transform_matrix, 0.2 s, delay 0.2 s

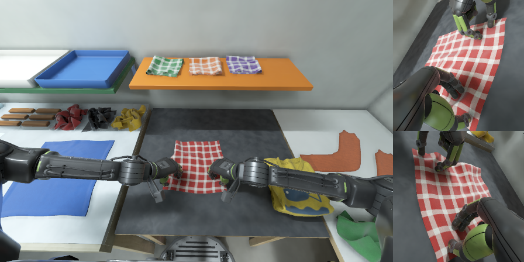R 358 -80 14, 0 -1 -100, 71 70 -1, 21, tips 15 30 124, 24 67 125, 6 66 125, -10 40 65, -21 39 59. L 356 106 16, 0 1 -100, -71 70 1, 35, tips 15 -21 125, 24 -73 126, 6 -70 125, -10 -40 67, -21 -39 60. Base. Camera 100 1 610, 66 1 -75, 2 -100 0
right matrix: -0.703 0.711 0.001 0.358 0.711 0.703 -0.011 -0.080 -0.009 -0.007 -1.000 0.014; gripper: 0.021; thumb: 0.015 0.030 0.124; index: 0.024 0.067 0.125; middle: 0.006 0.066 0.125; ring: -0.010 0.040 0.065; little: -0.021 0.039 0.059
left matrix: -0.704 -0.711 0.001 0.356 -0.711 0.703 0.010 0.106 -0.008 0.007 -1.000 0.016; gripper: 0.035; thumb: 0.015 -0.021 0.125; index: 0.024 -0.073 0.126; middle: 0.006 -0.070 0.125; ring: -0.010 -0.040 0.067; little: -0.021 -0.039 0.060
base: 0.000 0.000 0.000

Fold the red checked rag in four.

right matrix: -0.702 0.712 -0.004 0.361 0.712 0.702 -0.019 -0.079 -0.011 -0.016 -1.000 0.011; gripper: 0.011; thumb: 0.015 0.036 0.125; index: 0.024 0.061 0.125; middle: 0.006 0.059 0.125; ring: -0.010 0.041 0.067; little: -0.021 0.039 0.060
left matrix: -0.703 -0.711 0.000 0.359 -0.711 0.703 0.010 0.102 -0.007 0.008 -1.000 0.014; gripper: 0.020; thumb: 0.015 -0.028 0.125; index: 0.023 -0.063 0.126; middle: 0.006 -0.062 0.125; ring: -0.010 -0.040 0.066
